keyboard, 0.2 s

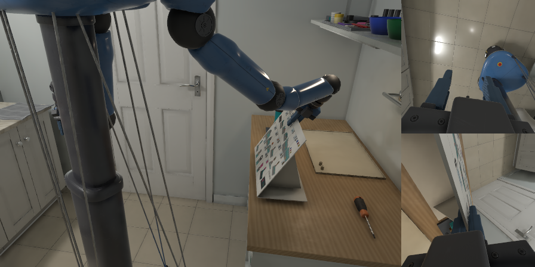R 386 471 1123, -44 84 32, -86 -50 13, 7. L -617 557 1223, 0 100 0, 98 0 -18, 56. Base. Camera 1547, 0 42 91, 100 0 0

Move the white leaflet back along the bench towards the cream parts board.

R> x7
